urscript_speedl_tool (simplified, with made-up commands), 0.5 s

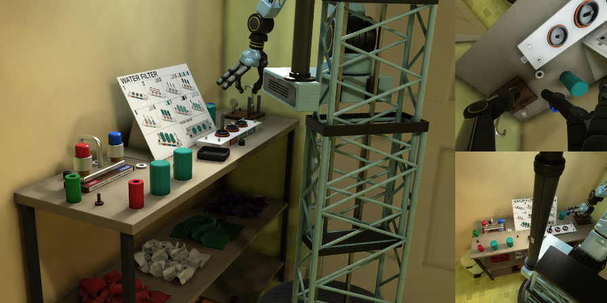R 99 390 2117, -14 98 11, -91 -9 -40, 39, tips 0 -32 176, 30 124 157, 0 30 178, -30 125 157. Camera 1400, 1 30 95, 100 -3 0

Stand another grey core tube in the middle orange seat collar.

speedl(in_tool([-0.177, -0.170, 0.024, 0.07, -0.15, 0.34]), a=5)
rq_move(189)
set_thumb([0.000, 0.000, 0.000])
set_index([0.000, 0.000, 0.000])
set_middle([0.000, 0.000, 0.000])
set_ring([0.000, 0.000, 0.000])
